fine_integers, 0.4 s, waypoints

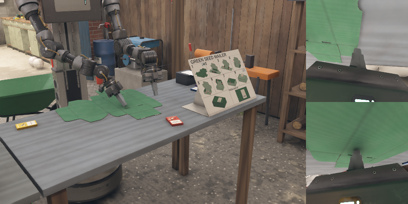R 578 78 18, 42 36 -83, -65 76 0, 0. L 597 273 46, 39 -6 -92, 15 99 0, 0. Base. Camera 1937 -593 574, -79 50 -34, 54 84 -2
57802,7824,1845,-8891,24157,2726,0,59666,27293,4606,2002,27278,-401,0,0,0,0

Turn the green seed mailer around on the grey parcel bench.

57887,7891,1654,-8895,24153,2741,115,68533,25549,4519,2147,26844,-468,144,1,0,3
